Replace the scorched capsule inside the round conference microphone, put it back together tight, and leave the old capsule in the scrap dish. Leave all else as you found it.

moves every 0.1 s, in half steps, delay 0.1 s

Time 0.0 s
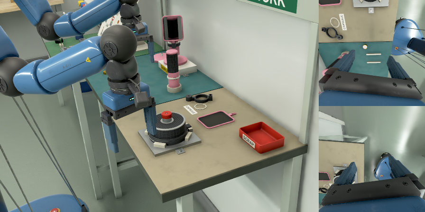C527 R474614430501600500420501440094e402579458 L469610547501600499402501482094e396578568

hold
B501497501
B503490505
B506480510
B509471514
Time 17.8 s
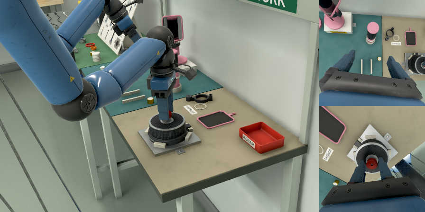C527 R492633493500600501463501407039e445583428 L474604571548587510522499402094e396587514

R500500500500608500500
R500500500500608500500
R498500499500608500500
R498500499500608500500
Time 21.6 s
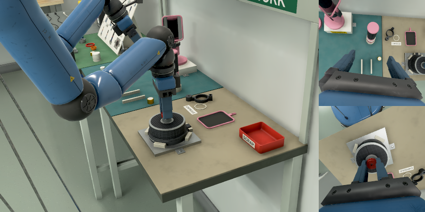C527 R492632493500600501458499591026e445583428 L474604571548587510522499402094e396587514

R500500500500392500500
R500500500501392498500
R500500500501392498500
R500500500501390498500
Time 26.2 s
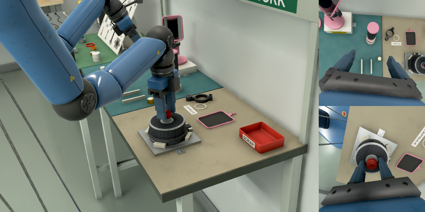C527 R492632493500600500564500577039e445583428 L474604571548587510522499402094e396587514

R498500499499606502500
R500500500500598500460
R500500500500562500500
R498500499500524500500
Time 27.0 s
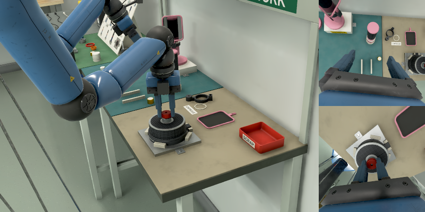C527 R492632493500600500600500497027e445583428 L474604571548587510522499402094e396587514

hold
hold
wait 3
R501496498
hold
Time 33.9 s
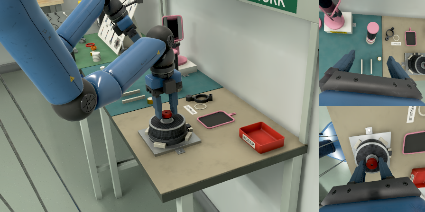C527 R492632492500600500597500526039e445583428 L474604571548587510522499402094e396587514

R500498500500562500500
R500500500500524500500
hold
hold
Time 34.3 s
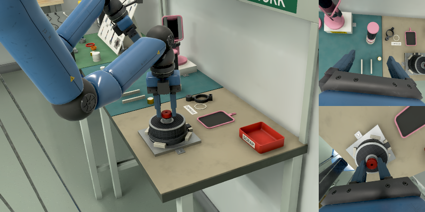C527 R492632492500600500600500497028e445583428 L474604571548587510522499402094e396587514

hold
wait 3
R500498500500454500500
R500498500500408500500
R500498500500392500500
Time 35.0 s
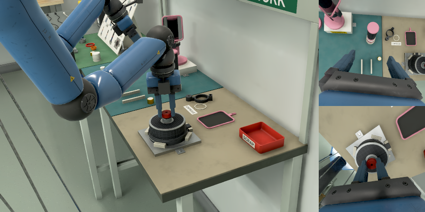C527 R492632492500600500599500512027e445583428 L474604571548587510522499402094e396587514

R500498500500392500500
R500498500500392500500
R500498500500392500500
R500498500500390500500
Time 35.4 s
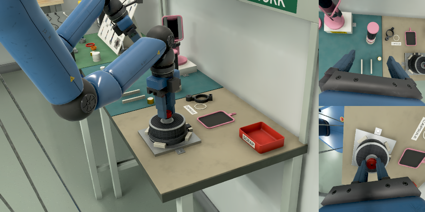C527 R492632492500600501550499587027e445583428 L474604571548587510522499402094e396587514

R500498500500390500500
R500498500501392498500
R500498500501392498500
R500498500498392499500
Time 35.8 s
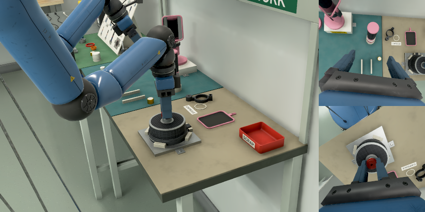C527 R492632492500600501479499598027e445583428 L474604571548587510522499402094e396587514

R500498500498392499500
R500498500501390498500
R500498500500390500500
R500498500500392500500
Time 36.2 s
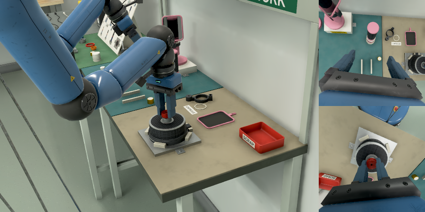C527 R492632493500600500408500540027e445583429 L474604571548587510522499402094e396587514

R500498500501392498500
R500498500501392498500
R500500500500392500500
R498500499500390500500
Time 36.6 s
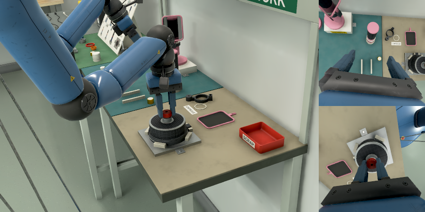C527 R492632493500600501409500459027e445583428 L474604571548587510522499402094e396587514

R498500499501390498500
R498500499501392498500
R500498500500392500500
R500498500498392499500
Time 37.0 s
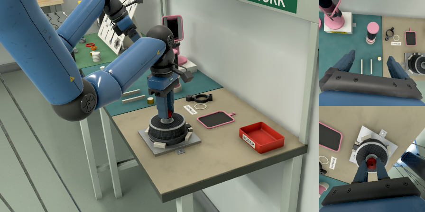C527 R492632493500600501460501408027e445583428 L474604571548587510522499402094e396587514

R500500500500392500500
R500500500500392500500
R500498500501400498500
R500494500501438498500
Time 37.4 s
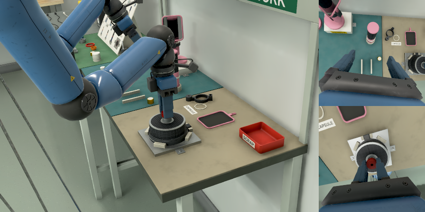C527 R492632493500600500541500409027e445583428 L474604571548587510522499402094e396587514

R500490500500478500500
hold
hold
hold
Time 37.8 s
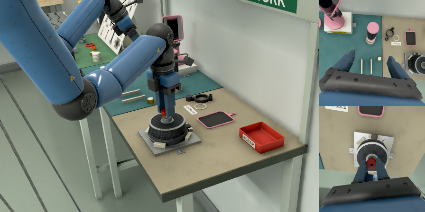C527 R492631493500600500565500424027e445583429 L474604571548587510522499402094e396587514

hold
R498486499
R497472501
R494470515500498500500
R487476531500496500500
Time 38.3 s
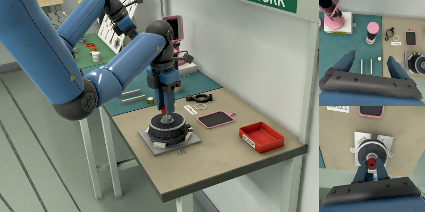C527 R492628493500600501565500424027e445583429 L474604571548587510522499402094e396587514

R480496548500492500500
R475518561500490500500
R469534571500490500500
R467538581500488500500
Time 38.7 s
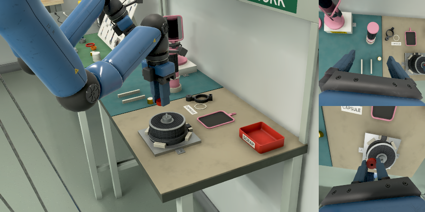C527 R487628505500600500569500428027e446579438 L474604571548587510522500402094e396587514

R467538581502488501500
R470538574502490501500
R476546559503492499500
R483554541503494499500
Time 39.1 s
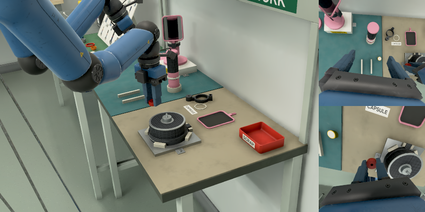C527 R481636520500600500575500434027e447573448 L474604571548587510522500402094e396587514

R492556520
R498554506
R500540500
R500524500
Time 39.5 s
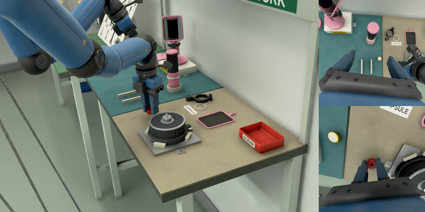C527 R478648526500600500576500436027e448569455 L474604571548587510522499402094e396587514

R500510500
R499502497500500500525
hold
R500500500
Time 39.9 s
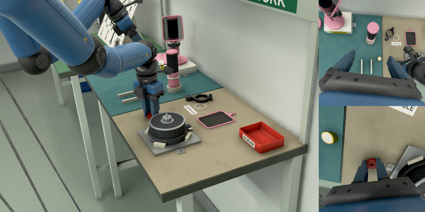C527 R478651526500600501576500436027e448568455 L474604571548587510522499402094e396587514

hold
hold
hold
hold
hold
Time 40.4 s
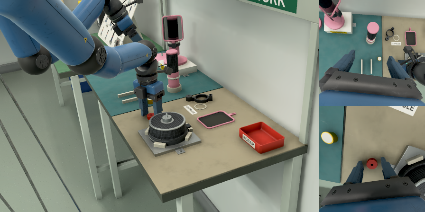C527 R478652526500600501576500436052e448568456 L474604571548587510522499402094e396587514

R500486500
R501470498
R504452491501500498500
R508438481505502493500
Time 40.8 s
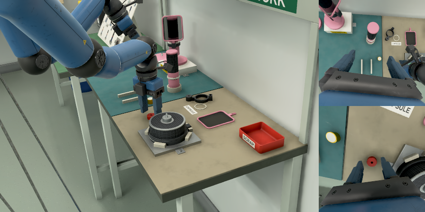C527 R479647526500600501576500436052e448569454 L474604571548587510522499402094e396587514

R516432466509506489500
R524432447513508484500
R529436434519510480500
R531444429520512478500
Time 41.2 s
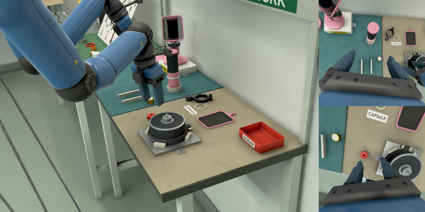C527 R483632517511599510573499432052e444578441 L474604571548587510522499402094e396587514

R532460427520512478500
R533478429522512477500
R530490437519510480500
R524498447516508483500
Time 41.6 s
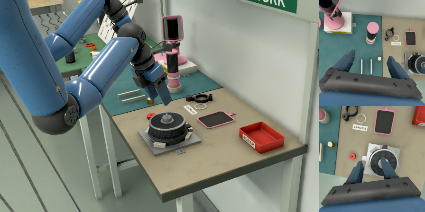C527 R490624499530592525566499425052e434587417 L474604571548587510522499402094e396587514

R518502460512506487500
R512502475507504492500
R505500489
hold
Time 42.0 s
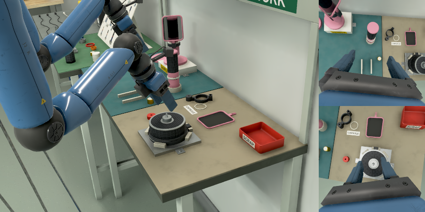C527 R493624493537588530564500423052e430589410 L474604571548587510522499402094e396587514

R500500500 L500500500
hold
R500500500
hold
R500502500
hold
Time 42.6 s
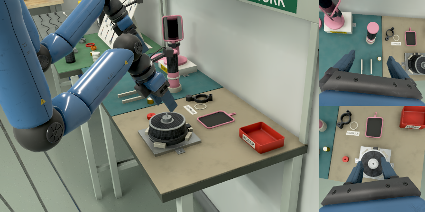C527 R493625493537588530564499423052e430589409 L474604571548587510522499402094e396587514

hold
hold
R500510500503500499497
R498522499503500499492
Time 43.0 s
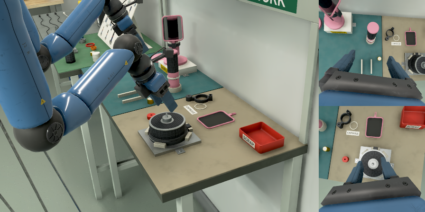C527 R493626493537588530564500423052e430589409 L474604571548587510522499402094e396587514

R498532499
R500538500500500500496
R500532500
R500522500
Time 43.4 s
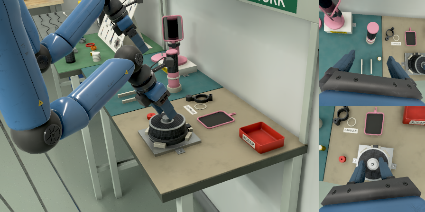C527 R493633493537588531564500423041e429589408 L474604571548587510522499402094e396587514

R498512499
hold
hold
R500498500502500501460
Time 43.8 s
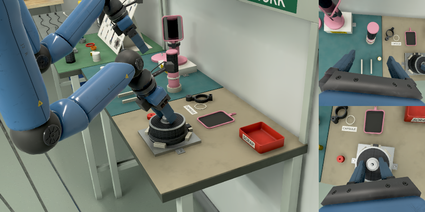C527 R493635493537588531564500423041e429589408 L474604571548587510522499402094e396587514

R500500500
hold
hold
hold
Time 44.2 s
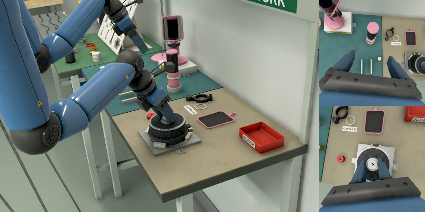C527 R493635493537588531564501423027e429589407 L474604571548587510522499402094e396587514

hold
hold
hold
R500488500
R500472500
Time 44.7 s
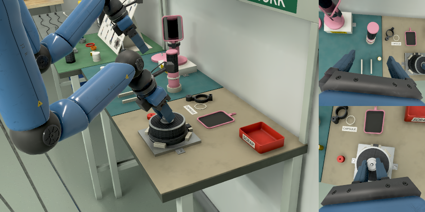C527 R493634493537588531564501423025e429589407 L474604571548587510522499402094e396587514

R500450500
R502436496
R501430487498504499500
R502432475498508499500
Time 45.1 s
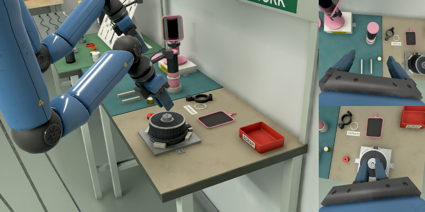C527 R493623493537588531563501423015e429589408 L474604571548587510522499402094e396587514

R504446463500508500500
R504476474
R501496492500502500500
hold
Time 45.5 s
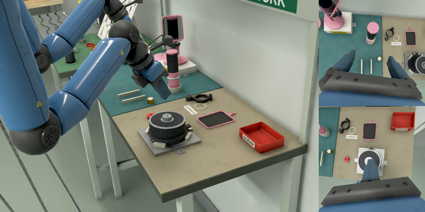C527 R494614487538587529560501420000e429589407 L474604571548587510522499402094e396587514

hold
R500510506500502500540
R497520512500502500540
R497532518500504500540
